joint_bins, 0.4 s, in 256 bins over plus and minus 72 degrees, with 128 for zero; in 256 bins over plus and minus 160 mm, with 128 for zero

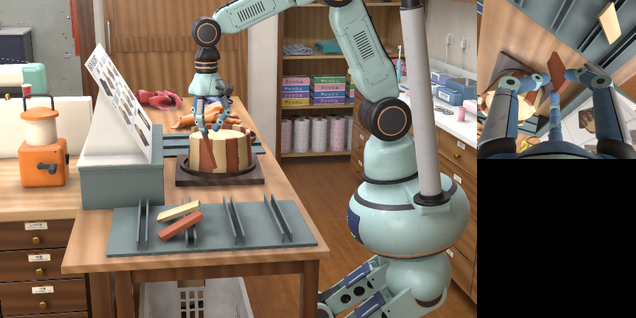R joints -7 8 96 -1 66 -2, 442 57 205, 0 1 -100, 99 17 0, 31, tips 0 -20 143, 23 9 146, -23 9 145. Torso joints 180. Base. Camera 375 1690 633, -1 -95 -30, -100 1 0

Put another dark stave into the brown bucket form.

150 132 124 136 120 90 29 128 128 128 128 128 128 128 128 128 128 128 128 128
